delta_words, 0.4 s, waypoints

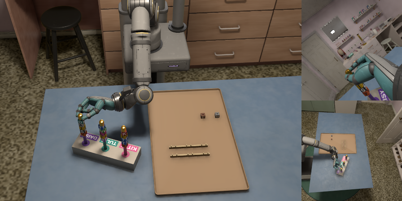R -217 836 752, -55 4 -83, -83 0 55, 3, tips 12 29 104, 13 51 105, 5 38 53. Base. Camera 1852, 0 71 70, 100 0 0

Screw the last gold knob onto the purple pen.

R right 0 ccw 15 close 1t500500500i500500499m500500500 B500500500
